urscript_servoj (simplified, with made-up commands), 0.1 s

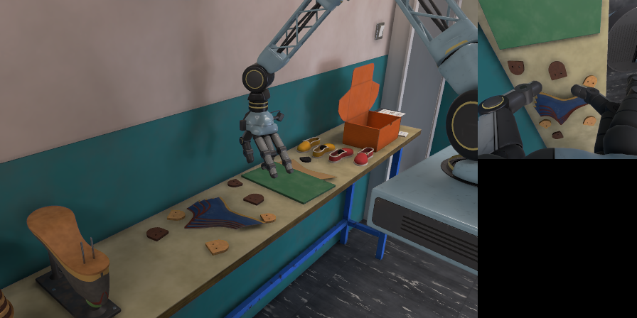R joints 23 46 30 106 -35 39 -143, 702 -9 935, -2 -1 -100, -99 16 2, 53, tips 0 -41 170, 30 124 157, 0 35 167, -30 124 157. Torso joints 591. Camera -156 871 1468, 67 -63 -39, -68 -74 1
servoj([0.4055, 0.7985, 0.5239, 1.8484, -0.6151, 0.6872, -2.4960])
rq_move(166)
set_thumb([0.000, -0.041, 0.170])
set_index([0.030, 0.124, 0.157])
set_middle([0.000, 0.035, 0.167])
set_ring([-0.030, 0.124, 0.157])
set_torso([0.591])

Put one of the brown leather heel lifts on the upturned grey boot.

servoj([0.3994, 0.8458, 0.5347, 1.8477, -0.6813, 0.6580, -2.5875])
rq_move(157)
set_thumb([0.000, -0.042, 0.167])
set_index([0.030, 0.125, 0.157])
set_middle([0.000, 0.040, 0.168])
set_ring([-0.030, 0.125, 0.157])
